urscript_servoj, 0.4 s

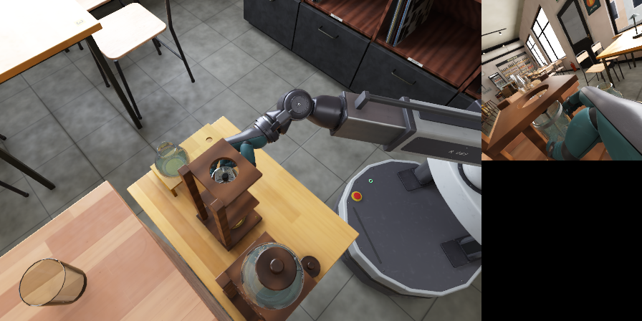R joints 21 101 119 55 -51 18, 789 -99 217, 45 80 -38, 87 -49 -1, 49, tips 15 13 122, 23 77 123, 6 77 123, -8 29 64, -17 31 56. Torso joints 384. Base. Camera 817 157 789, -11 -46 -88, -96 27 -2
servoj([0.3654, 1.7654, 0.119, 0.9666, -0.8877, 0.3179])
rq_move(120)
set_thumb([0.015, 0.013, 0.122])
set_index([0.023, 0.077, 0.123])
set_middle([0.006, 0.077, 0.123])
set_ring([-0.008, 0.029, 0.064])
set_little([-0.017, 0.031, 0.056])
set_torso([0.384])
set_base([0.000, 0.000, 0.0000])

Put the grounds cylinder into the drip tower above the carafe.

servoj([0.3661, 1.7215, 0.114, 0.9976, -0.8637, 0.2700])
rq_move(161)
set_thumb([0.016, 0.034, 0.118])
set_index([0.022, 0.065, 0.122])
set_middle([0.006, 0.064, 0.120])
set_ring([-0.008, 0.029, 0.063])
set_little([-0.016, 0.031, 0.057])
